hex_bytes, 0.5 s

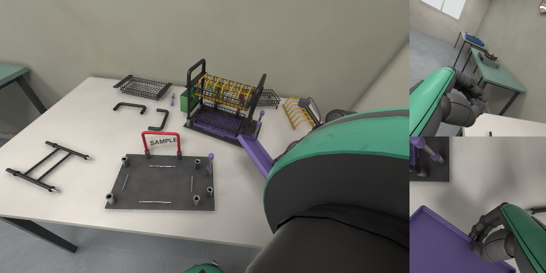R 268 448 339, -71 65 -26, 51 74 44, 0, tips 16 39 124, 24 53 125, 7 52 125, -10 40 61, -20 38 55. L -523 249 76, -20 37 91, 97 19 13, 0, tips 16 -45 121, 24 -54 125, 6 -52 124, -9 -40 58, -21 -37 54. Base. Head -40 40. Camera 555, 5 70 71, 100 -7 0

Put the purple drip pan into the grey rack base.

8006029D28DC52048AFFF800800800800800800800800800800800800800800800800800800800800800FFF800800800800800800800800800800800800800800800800800800800800
